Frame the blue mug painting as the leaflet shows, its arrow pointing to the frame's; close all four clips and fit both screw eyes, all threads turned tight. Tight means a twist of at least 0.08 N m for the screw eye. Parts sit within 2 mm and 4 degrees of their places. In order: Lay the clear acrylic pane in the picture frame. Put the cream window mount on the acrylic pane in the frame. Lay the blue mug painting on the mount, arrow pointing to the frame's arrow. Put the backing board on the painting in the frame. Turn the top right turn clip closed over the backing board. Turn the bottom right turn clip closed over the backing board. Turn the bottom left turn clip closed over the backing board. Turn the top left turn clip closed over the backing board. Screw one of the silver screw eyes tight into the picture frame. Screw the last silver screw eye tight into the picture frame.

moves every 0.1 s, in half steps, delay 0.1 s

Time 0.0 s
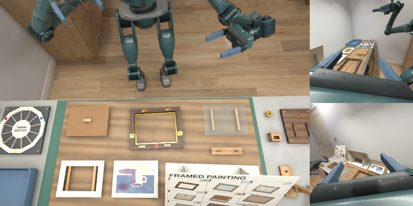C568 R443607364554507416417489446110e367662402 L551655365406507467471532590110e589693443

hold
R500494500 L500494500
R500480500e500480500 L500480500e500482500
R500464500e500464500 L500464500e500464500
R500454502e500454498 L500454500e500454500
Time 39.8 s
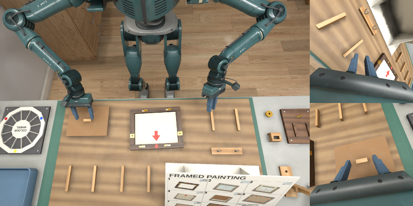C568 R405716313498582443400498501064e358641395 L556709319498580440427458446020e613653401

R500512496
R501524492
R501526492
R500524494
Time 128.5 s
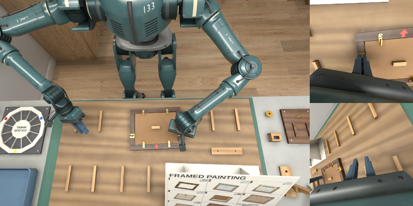C568 R411708294530580447410542514020e348631372 L521723295500600501410500543003e579656341

L500502500500516500527e500492498
hold
hold
hold
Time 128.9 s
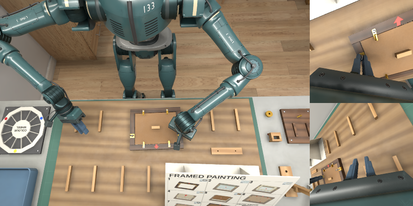C568 R411708294529580447410542514020e348631372 L521723295500600501416500554017e579655341

hold
hold
hold
hold
L498500500500470500500
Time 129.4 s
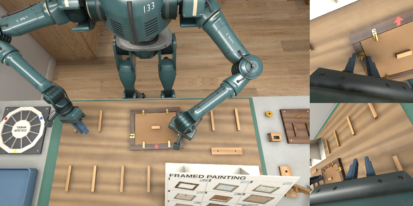C568 R411708294529580447410542514020e348631372 L521723295500600501416500554030e579655341

L500500500500438500500
L500500500500412500500
L500498500500392500500
L500500500500384500500
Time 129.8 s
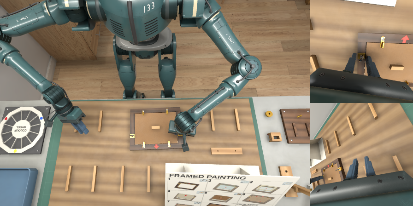C568 R411708294530580447410542514020e348631372 L521723295500600501400500495030e579657342

L500500500500384500500
L500500500500382500500e500510504
L500500500500382500500
L500500500500384500500
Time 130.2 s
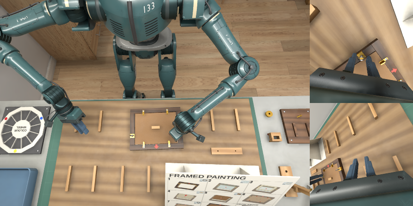C568 R411708294530580447410542514020e348631372 L521723295500600501431500427030e579659343

L500502500500382500500
L500500500500382500500
L500500500500384500500
L500500500500382500500e496514506
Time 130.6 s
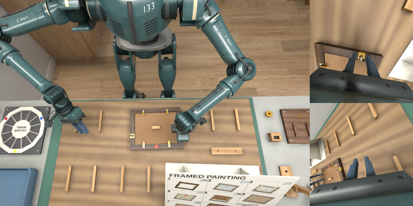C568 R411708294530580447410542514020e348631372 L521723295500600500512500401030e578663344

L500500500500382500500
L500500500500382500500
L500500500500382500500
L500500500500382500500
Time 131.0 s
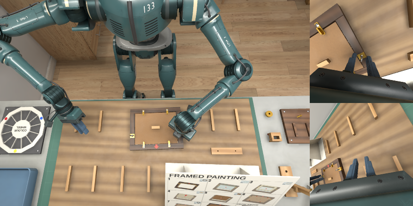C568 R411708294529580447410542514020e348631372 L521723295500600500590500457030e576668346

L500500500500384500500e495516508
L500502500500382500500
L500500500500382502500
L500500500500384500500
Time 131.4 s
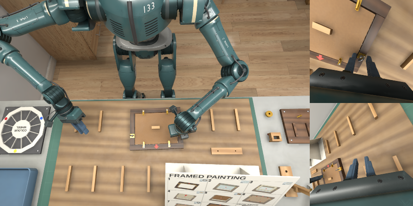C568 R411708294530580447410542514020e348631372 L521723295500600501591500541030e574673348

L500500500500384500500
L500500500498382500500
L500500500500382500500e487522509
L500500500500384500500
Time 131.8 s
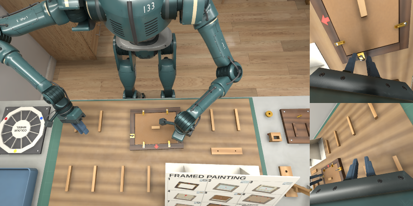C568 R411708294530580447410542514020e348631372 L521723295500600501526500597030e571678350

L500500500500388500500
L500500500500402500500
L500500500500424500470
L500502500500456500500
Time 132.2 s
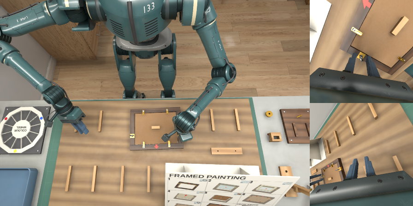C568 R411708294530580447410542514020e348631372 L521723295500600501455499589030e567683352

hold
hold
hold
hold
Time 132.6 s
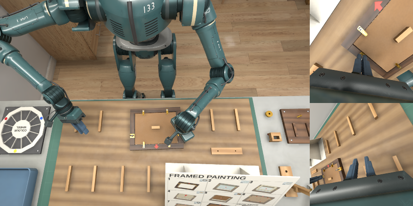C568 R411708294529580447410542514020e348631372 L521723295500600501450499586004e566684352

hold
hold
L500500500500528500500
L500502500500558500500e518482493
L500502500500584500500
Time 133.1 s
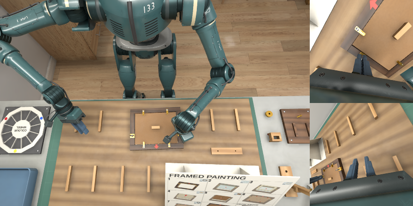C568 R411708294530580447410542514020e348631372 L521723295500600501469499595003e568682352

L500502500500602500500
L500502500500610500500
L500502500500612500500
L500502500500612500500
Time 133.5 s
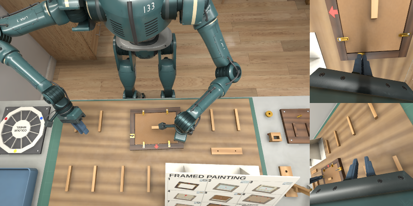C568 R411708294530580447410542514020e348631372 L521723295499600501547500588003e572677349

L500502500498612498500e517472489
L500502500498612500500
L500502500500612500500
L500502500500610498500
